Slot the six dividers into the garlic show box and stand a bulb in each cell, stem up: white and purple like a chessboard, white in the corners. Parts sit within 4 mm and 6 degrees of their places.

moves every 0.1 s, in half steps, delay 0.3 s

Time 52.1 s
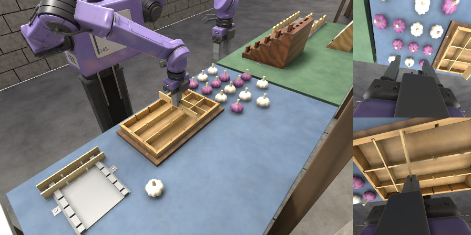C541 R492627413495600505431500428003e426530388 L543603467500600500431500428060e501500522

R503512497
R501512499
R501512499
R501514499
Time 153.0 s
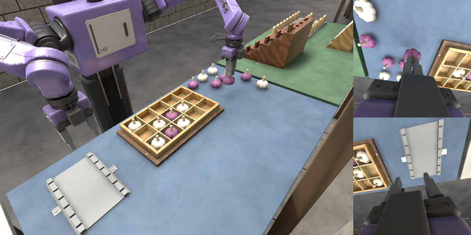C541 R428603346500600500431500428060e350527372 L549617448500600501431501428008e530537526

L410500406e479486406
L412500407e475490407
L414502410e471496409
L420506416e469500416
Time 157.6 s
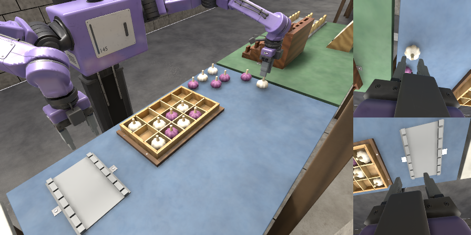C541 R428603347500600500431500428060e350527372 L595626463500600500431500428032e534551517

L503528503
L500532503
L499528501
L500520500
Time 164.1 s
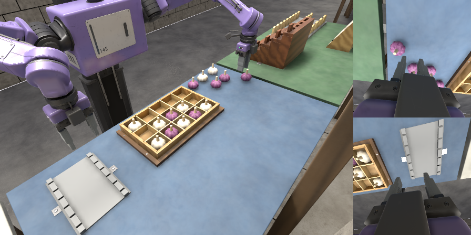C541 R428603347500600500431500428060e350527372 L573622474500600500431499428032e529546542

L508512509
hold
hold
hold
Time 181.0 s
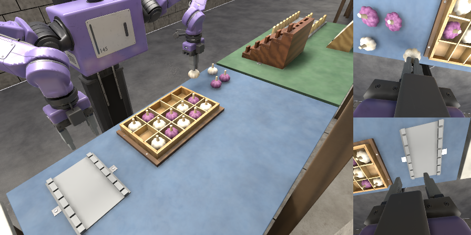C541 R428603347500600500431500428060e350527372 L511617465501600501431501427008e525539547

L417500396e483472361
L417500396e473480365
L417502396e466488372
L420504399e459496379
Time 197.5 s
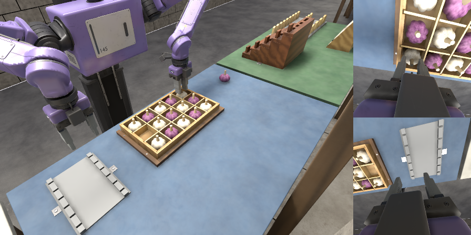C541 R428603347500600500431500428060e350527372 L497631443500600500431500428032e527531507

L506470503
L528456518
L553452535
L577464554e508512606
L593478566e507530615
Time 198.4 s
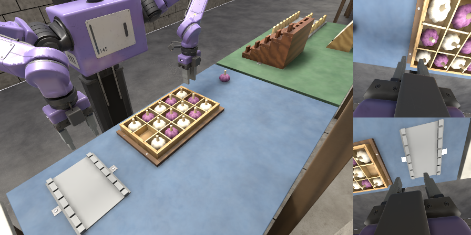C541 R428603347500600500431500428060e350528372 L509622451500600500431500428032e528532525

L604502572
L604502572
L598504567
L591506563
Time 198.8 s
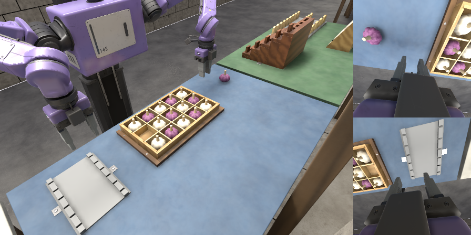C541 R428603347500600500431500428060e350527372 L527622464499600499431499428032e527541544

L575510553
L561514541
L539516526
L522516515
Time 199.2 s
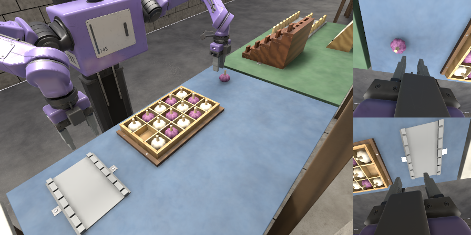C541 R428603347500600500431500428060e350527372 L544622475499600499431499428032e524549555

L510512507
hold
hold
hold
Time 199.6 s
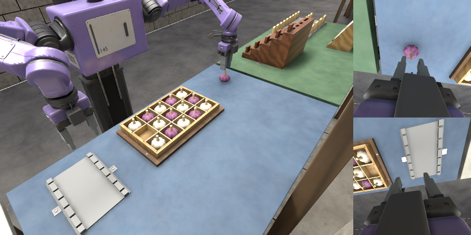C541 R428603347500600500431500428060e350527372 L553625481499600500431500428032e523553558

L500508500
L500516500
L500526500e503506497
L500532500
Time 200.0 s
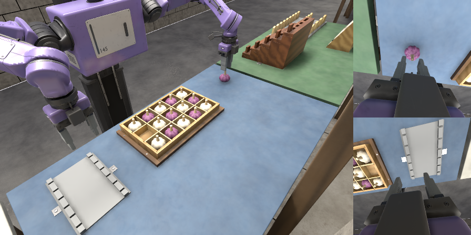C541 R428603347500600500431500428060e350527372 L553626482500600500431500428032e523553558

L500528500
L500518500
L500510500
hold
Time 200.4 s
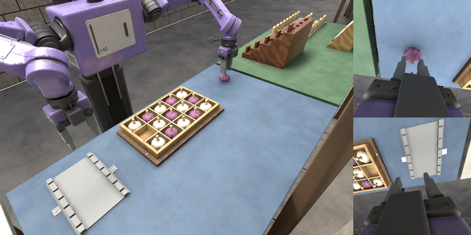C541 R428603347500600500431500428060e350528372 L553631481500600500431500427032e523553557

hold
hold
L500500500500500500475
hold
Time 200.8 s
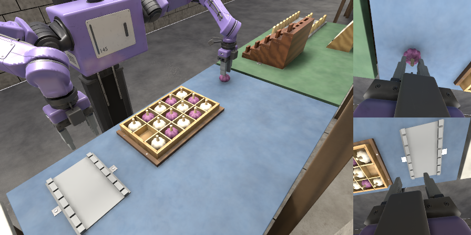C541 R428603347500600500431500428060e350527372 L553632481500600500431500428032e524553556

hold
hold
hold
L500500500500500500497
L500492500
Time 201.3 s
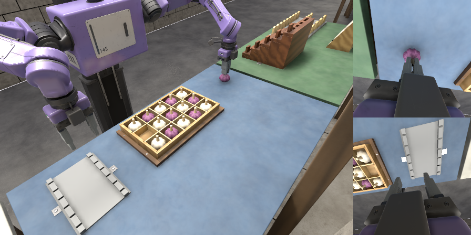C541 R428603347500600500431500428060e350527372 L553632481500600500431500428008e524553556

L500476500
L497446497
L490414490
L471404470
L448420442
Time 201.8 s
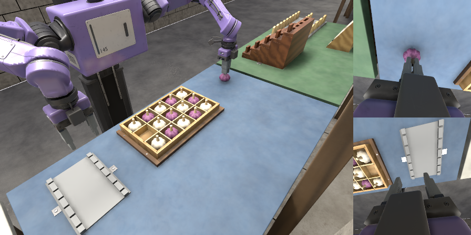C541 R428603347500600500431500428060e350528372 L553631481500600500431500428008e524553557

L425450419e518432441
L414476405e522430424
L407492400
L406498399
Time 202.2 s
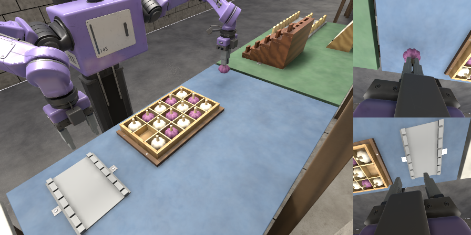C541 R428603347500600500431500428060e350527372 L549616477500600500431500428008e523549556

L406500399e509442391
L405500397e505452390
L405500397e498460385
L405500397e491464381
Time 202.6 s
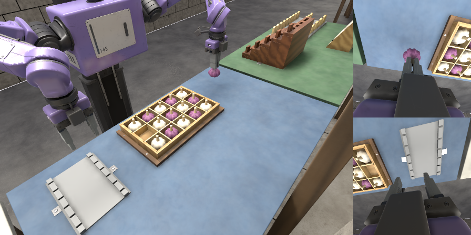C541 R428603347500600500431500428060e350527372 L534613460500600501431501428008e527536540

L406502399e483470381
L406502399e476478379
L408500397e467484382
L406500396e462490385
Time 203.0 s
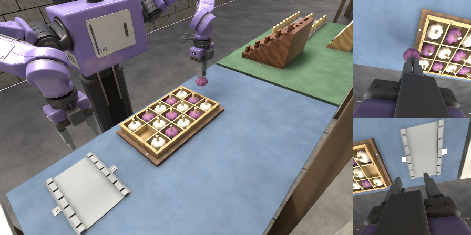C541 R428603347500600500431500428060e350527372 L517613442500600501431501428008e527528519

L406500396e456498387
L405500397e450504390
L405500397e443510394
L408500397e439516398
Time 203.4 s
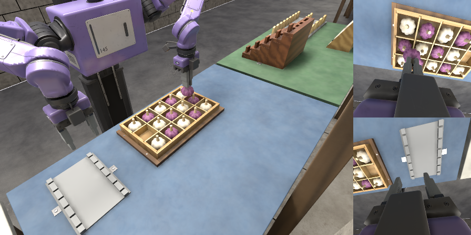C541 R428603347500600500431500428060e350527372 L501613425500600501431501428008e521524498

L408500397e431522402
L408500397e427528406
L409508402e424536412
L417520408e425544419
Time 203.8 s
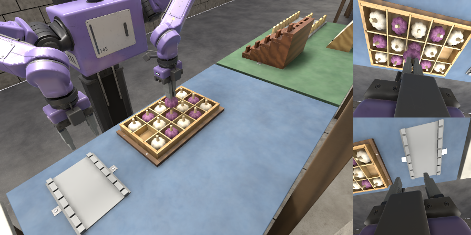C541 R428603347500600500431500428060e350527372 L485613407500600501431501428008e511525479

L431536425e436550434
L452552447
L474562470
L490566487
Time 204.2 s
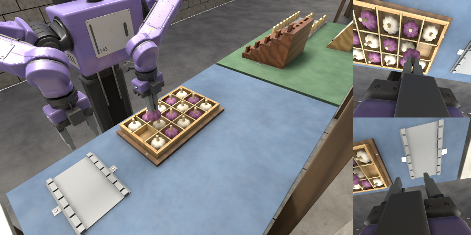C541 R428603347500600500431500428060e350527372 L469615390500600501431501428008e498531463

L499560496
L501546499
L501528499
L501512499
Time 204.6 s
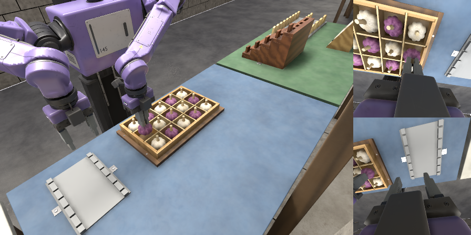C541 R428603346500600500431500428060e350527372 L463624383500600501431501427008e491539455

L500504500499500499524
hold
L500500500500500500500
hold
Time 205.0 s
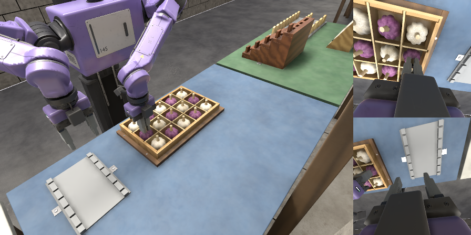C541 R428603347500600500431500428060e350527372 L463631382500600500431500428008e491542454

hold
hold
L499484501
L500462503e508484509
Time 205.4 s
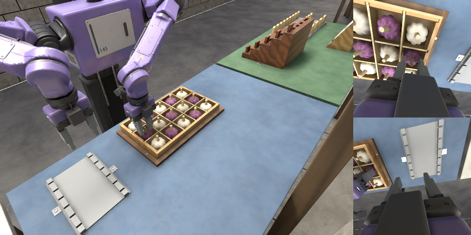C541 R428603347500600500431500428060e350527372 L463631382500600500431500428032e491542454

L504426504e512464519
L510398510500500500528e516448529
L525384526e525434543
L540390542e537430559
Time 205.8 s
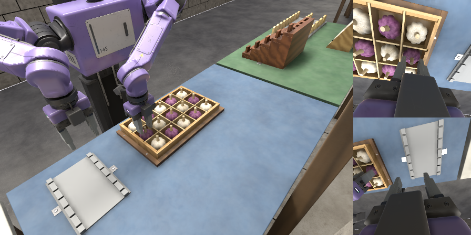C541 R428603347500600500431500428060e350527372 L463629382500600500431500428032e491541454

L562416565e556436573
L577444584e569448584
L588474595e576462594
L594490601e574474598
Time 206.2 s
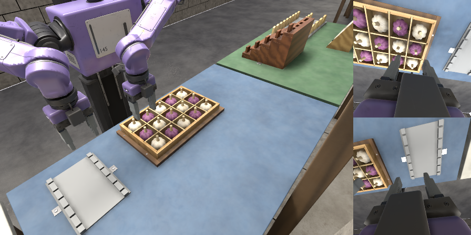C541 R428603347500600500431500428060e350527372 L466610386500600500431500428060e495531461

L594500601e570482602
L594502601e564488605
L594502601e558496607
L597502601e554502612
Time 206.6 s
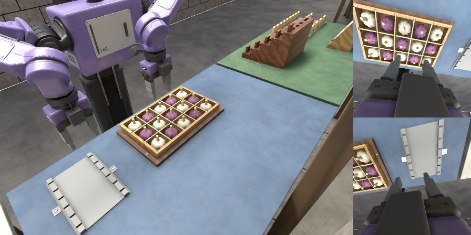C541 R428603347500600500431500428060e350528372 L481603401500600499431500428060e508523477

L597502601e548510614
L595502603e541516616
L594502601e533522618
L594502601e526528617
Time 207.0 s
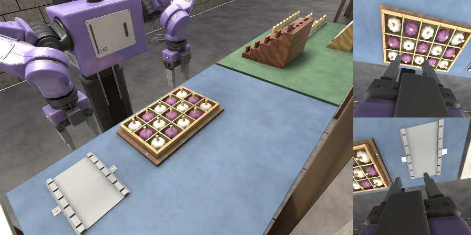C541 R428603347500600500431500428060e350528372 L497603419500600499431499428060e519522496

L594502601e519534615
L594502601e512540613
L590504597
L583504590
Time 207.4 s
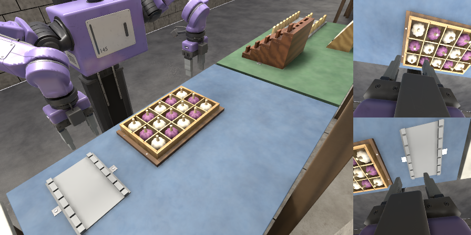C541 R428603347500600500431500428060e350528372 L512603434500600499431499428060e525525517

L572502578
L562502568
L554502559
L551502553e496538545
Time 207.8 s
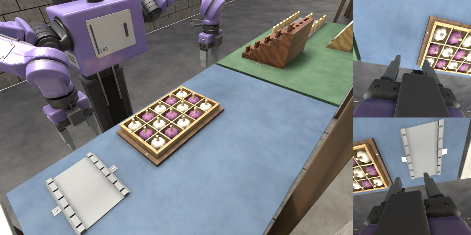C541 R428603347500600500431500428060e350528372 L530603453500600499431499428060e527532536

L540502542
L528502529
L512502516500500500500
hold
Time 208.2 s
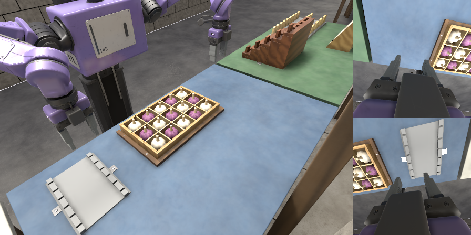C541 R428603347500600500431500428060e350528372 L540603464500600500431500428060e525538546

hold
L500500500
hold
hold
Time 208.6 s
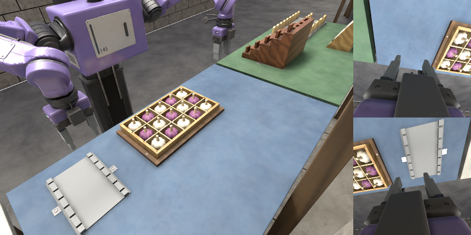C541 R428603347500600500431500428060e350527372 L543603468500600500431500428060e525542550

hold
hold
hold
hold
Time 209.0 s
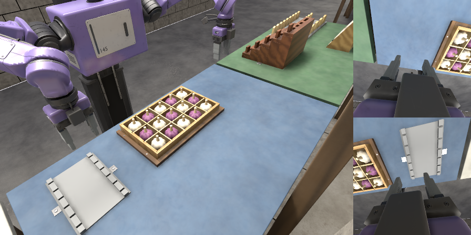C541 R428603347500600500431500428060e350527372 L543603468500600500431500428060e525542550

hold
hold
hold
hold
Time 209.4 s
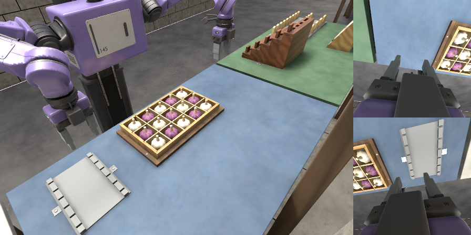C541 R428603347500600500431500428060e350527372 L543603468500600500431500428060e525542550

done
